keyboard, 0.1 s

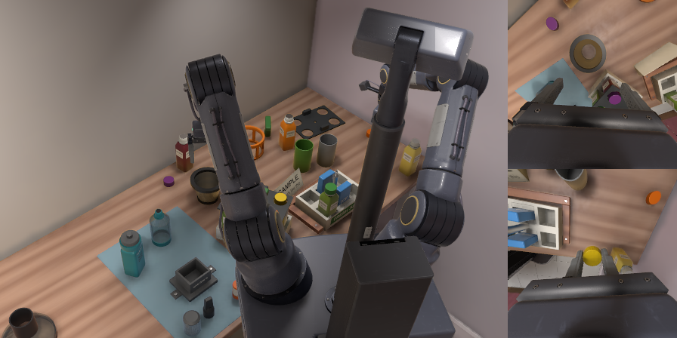R 436 1153 1399, 0 100 0, 55 0 84, 33. L -76 1130 1250, 0 100 0, 99 0 14, 110. Base. Camera 2092, 2 68 73, 100 -4 0

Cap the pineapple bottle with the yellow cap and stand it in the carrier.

R> x5 B 1 2 -2.2
